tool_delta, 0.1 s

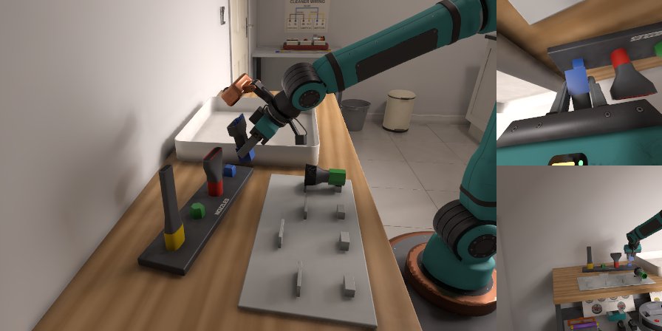R -12 359 796, -60 77 20, -30 2 -95, 33. Camera 460, -1 46 89, 100 1 0

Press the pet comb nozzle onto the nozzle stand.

R486499530500478502467
